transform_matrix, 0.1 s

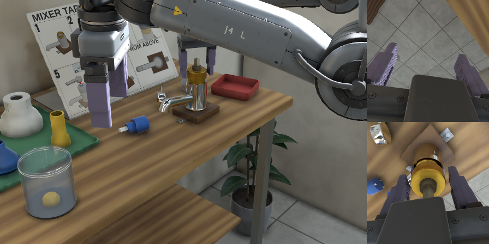R 341 -412 977, 0 0 -100, -93 -37 0, 64. L 426 114 1134, 0 0 -100, 0 -100 0, 94. Base. Camera 238 740 1453, 11 -87 -48, -99 -12 0
right matrix: 0.371 -0.929 0.002 0.341 -0.929 -0.371 0.003 -0.412 -0.002 -0.003 -1.000 0.977; gripper: 0.064
left matrix: 1.000 0.000 0.000 0.426 0.000 -1.000 0.000 0.114 0.000 0.000 -1.000 1.134; gripper: 0.094
base: 0.000 0.000 0.000

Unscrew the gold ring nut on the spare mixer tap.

right matrix: -0.073 -0.997 0.003 0.341 -0.997 0.073 0.002 -0.412 -0.003 -0.003 -1.000 0.977
left matrix: 1.000 0.000 0.000 0.427 0.000 -1.000 0.000 0.114 0.000 0.000 -1.000 1.134
